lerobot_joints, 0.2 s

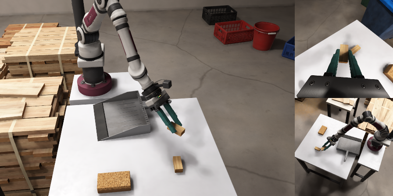R joints 61 40 106 -55 -17 -129, 321 -461 115, 52 -47 -72, -69 -72 -3, 27. Camera 140 -1194 801, 8 80 -60, 99 -10 0
{"j1.pos": 60.6, "j2.pos": 39.6, "j3.pos": 105.6, "j4.pos": -54.9, "j5.pos": -17.1, "j6.pos": -128.7, "grip.pos": 33}

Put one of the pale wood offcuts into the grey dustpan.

{"j1.pos": 68.1, "j2.pos": 34.8, "j3.pos": 116.3, "j4.pos": -60.9, "j5.pos": -29.7, "j6.pos": -130.2, "grip.pos": 0}
